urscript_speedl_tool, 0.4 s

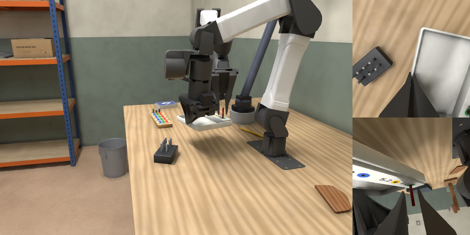R 136 228 797, 0 66 -75, 100 -1 -1, 20. L 32 251 774, -7 99 14, 90 0 44, 2. Camera 342, 0 30 95, 100 1 0

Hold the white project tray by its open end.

speedl(in_tool([0.010, -0.006, -0.128, 0.00, -0.02, 0.00]), a=5) # right
rq_move(186) # right
speedl(in_tool([-0.016, -0.008, -0.002, -0.01, 0.00, 0.04]), a=5) # left
rq_move(255) # left
